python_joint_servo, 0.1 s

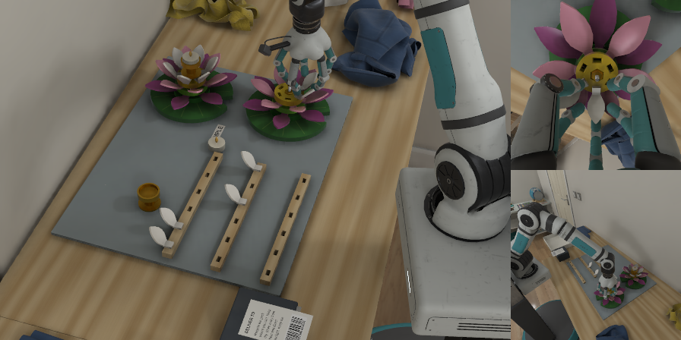R joints 59 31 100 -6 49 65, 328 -479 104, -7 -4 -100, -50 -86 7, 54, tips 0 -41 147, 39 -13 146, 16 22 147, -21 30 147, -26 -9 146. Torso joints 622. Base. Camera 429 962 1246, 0 -71 -71, -100 -3 3
arm.servo_j([1.026, 0.546, 1.740, -0.105, 0.857, 1.139])
arm.gripper.move(0.054)
arm.move_thumb(0.000, -0.041, 0.147)
arm.move_index(0.039, -0.013, 0.146)
arm.move_middle(0.016, 0.022, 0.147)
arm.move_ring(-0.021, 0.030, 0.147)
arm.move_little(-0.026, -0.009, 0.146)
torso.move(0.622)
base.move(0.000, 0.000, 0.000)

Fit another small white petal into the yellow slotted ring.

arm.servo_j([1.025, 0.542, 1.739, -0.105, 0.862, 1.139])
arm.move_thumb(0.000, -0.040, 0.147)
arm.move_middle(0.015, 0.022, 0.147)
arm.move_little(-0.025, -0.008, 0.146)
